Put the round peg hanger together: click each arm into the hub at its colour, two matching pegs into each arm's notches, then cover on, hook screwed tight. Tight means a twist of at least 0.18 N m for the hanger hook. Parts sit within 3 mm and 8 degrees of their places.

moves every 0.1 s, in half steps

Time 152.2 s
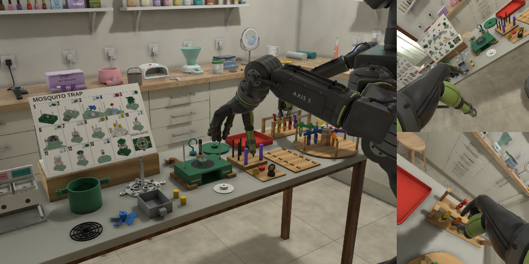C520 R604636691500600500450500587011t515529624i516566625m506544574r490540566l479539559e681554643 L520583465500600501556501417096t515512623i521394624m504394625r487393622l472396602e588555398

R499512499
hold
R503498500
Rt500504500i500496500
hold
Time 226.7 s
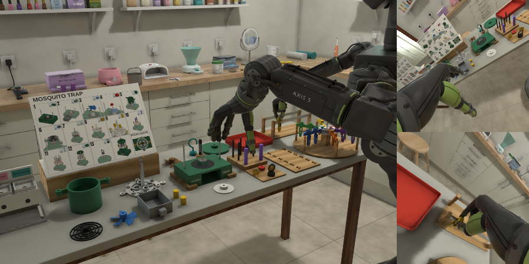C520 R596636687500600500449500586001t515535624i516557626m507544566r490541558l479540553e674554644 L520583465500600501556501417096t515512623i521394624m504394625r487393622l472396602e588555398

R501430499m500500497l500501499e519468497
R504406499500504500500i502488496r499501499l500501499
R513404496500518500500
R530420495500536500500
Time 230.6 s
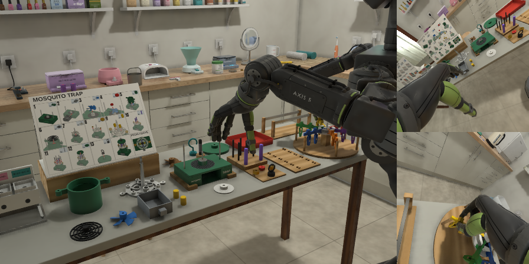C520 R645636679501600500600499498006t515532624i516559626m507545563r490544556l478542551e676556644 L520583465500600501556501417096t515512623i521394624m504394625r487393622l472396602e589555398

Rm500497504r500496504l501497503
Rt500498500i500504500m500499505r500499504l500499504
Rm500499507r500498504l501499503
R501492499t500501500r500500506l501499506
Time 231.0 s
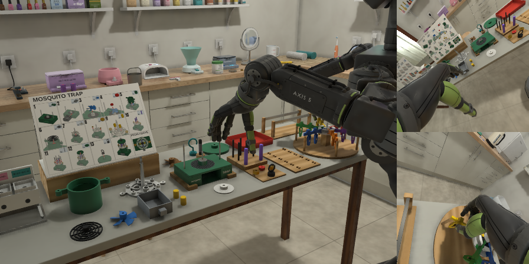C520 R645636679501600500600499498012t515528624i515566625m507543568r490541560l478540554e676556644 L520583465500600501556501417096t515512623i521394624m504394625r487393622l472396602e589555398

R501478499m500500505
R511472498500500503500r500500504
R529480496498500504500m499500502
R533496495m499500502
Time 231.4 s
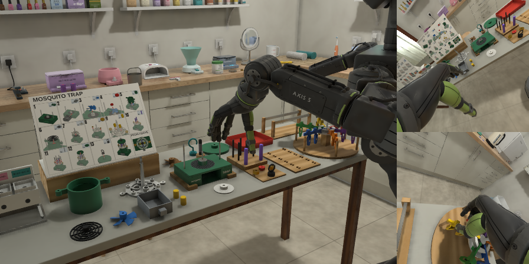C520 R648632679500600500600500498012t515528624i515566626m507543573r490540566l479539559e681554643 L520583465500600501556501417096t515512623i521394624m504394625r487393622l472396602e589555398

R520510498500500503500
R508518500
R504524499
R503526500
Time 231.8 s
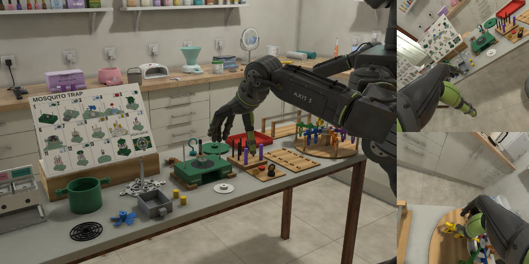C520 R650633679497600501600503498012t515528624i515566626m506543574r490540566l479539559e684555643 L520584464500600501556501417096t515512623i521394624m504394625r487393622l472396602e589555398

hold
hold
hold
Rt500500501
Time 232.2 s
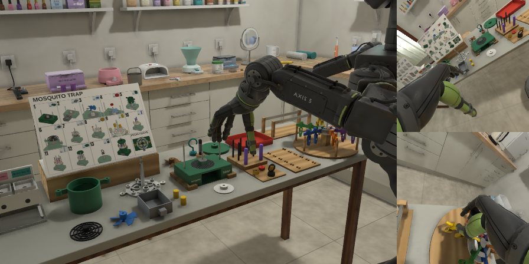C520 R650633679496600501600504498011t515529624i515566626m506543574r490540566l479539559e684555642 L521584464500600501556501417096t515512623i521394624m504394625r487393622l472396602e589555398

R506514500e490496504
R506498500t500499502
R506468500
R503428500
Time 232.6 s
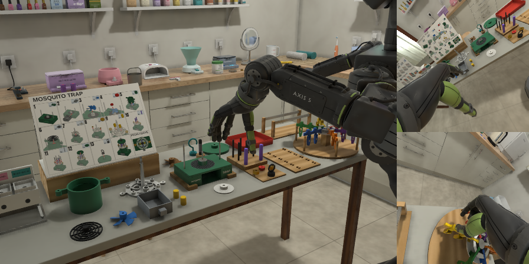C520 R651630679498600500600502498012t515528625i515566626m506543574r490540566l479539559e685553642 L521583465500600501556501417096t515512623i521394624m504394625r487393622l472396602e588555398

R499396499500500497500t500501499
R497382497
R499388496500500497500e509462495
R499404499e498440494
